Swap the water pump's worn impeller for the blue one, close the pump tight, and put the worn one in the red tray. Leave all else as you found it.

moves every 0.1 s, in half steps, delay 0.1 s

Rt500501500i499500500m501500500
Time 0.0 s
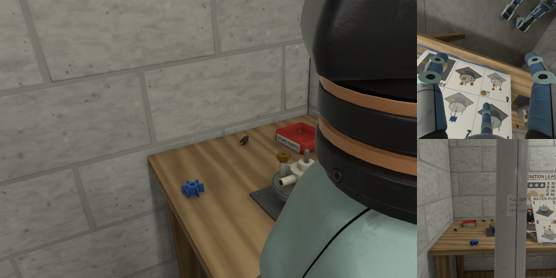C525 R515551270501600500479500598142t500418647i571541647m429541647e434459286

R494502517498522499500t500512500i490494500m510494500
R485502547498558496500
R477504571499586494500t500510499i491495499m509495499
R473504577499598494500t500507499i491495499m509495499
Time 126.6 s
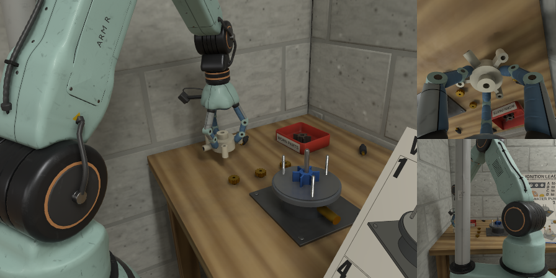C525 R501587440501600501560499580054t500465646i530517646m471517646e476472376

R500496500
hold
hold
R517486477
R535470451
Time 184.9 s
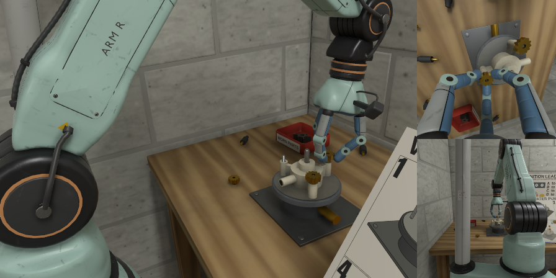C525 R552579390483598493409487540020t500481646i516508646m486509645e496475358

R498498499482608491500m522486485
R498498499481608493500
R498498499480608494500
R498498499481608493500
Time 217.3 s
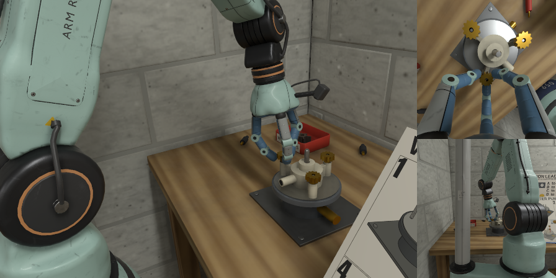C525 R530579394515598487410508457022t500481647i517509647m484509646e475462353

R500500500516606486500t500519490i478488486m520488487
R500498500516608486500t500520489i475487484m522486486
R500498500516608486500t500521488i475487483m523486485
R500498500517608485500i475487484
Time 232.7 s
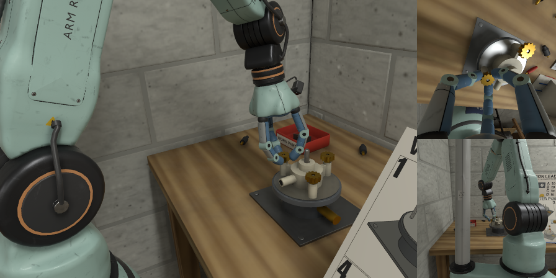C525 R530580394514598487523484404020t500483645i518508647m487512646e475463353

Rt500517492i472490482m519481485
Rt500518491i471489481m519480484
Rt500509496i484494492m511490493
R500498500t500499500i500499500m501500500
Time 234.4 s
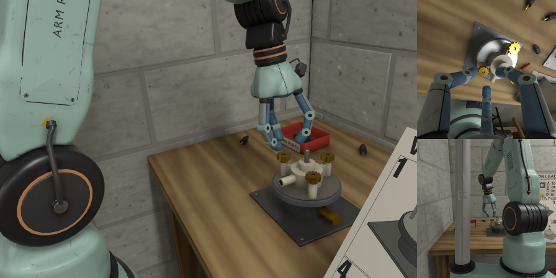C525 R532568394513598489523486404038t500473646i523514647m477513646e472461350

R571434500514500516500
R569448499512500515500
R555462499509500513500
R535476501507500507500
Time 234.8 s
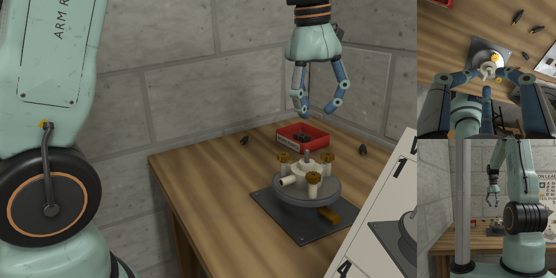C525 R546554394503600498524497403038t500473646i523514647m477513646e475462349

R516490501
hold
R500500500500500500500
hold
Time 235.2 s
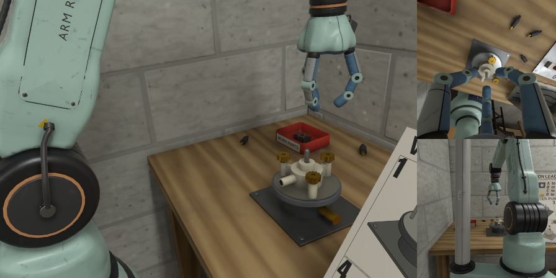C525 R549552394501600500524500403038t500473646i523514647m477513646e478463349

hold
hold
hold
hold
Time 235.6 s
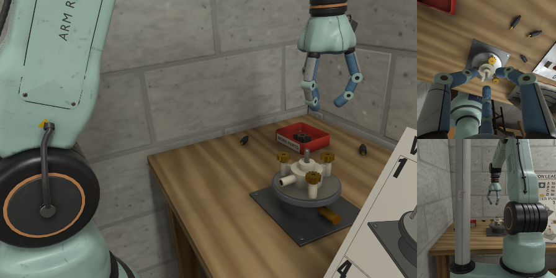C525 R549552394501600500524500403038t500473646i523514647m477513646e479463349

hold
hold
hold
hold
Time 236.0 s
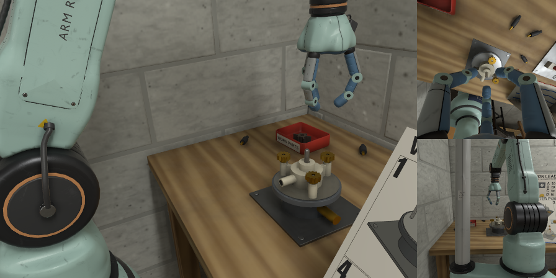C525 R549552394501600500524500403038t500473646i523514647m477513646e479463349

done
